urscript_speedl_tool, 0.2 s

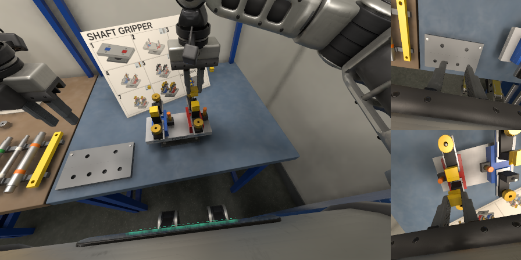R -5 244 324, 0 100 0, -98 0 -18, 22. L -313 240 202, 0 100 0, 99 0 12, 36. Base. Head -6 54. Camera 426, 0 81 58, 100 0 0

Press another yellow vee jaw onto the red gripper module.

speedl(in_tool([0.009, 0.006, 0.002, 0.00, 0.00, 0.00]), a=5) # right
rq_move(254) # right
speedl(in_tool([0.000, 0.000, 0.000, 0.00, 0.00, 0.00]), a=5) # left
rq_move(172) # left
set_base([0.000, 0.000, 0.00])
set_head([0.00, 0.00])
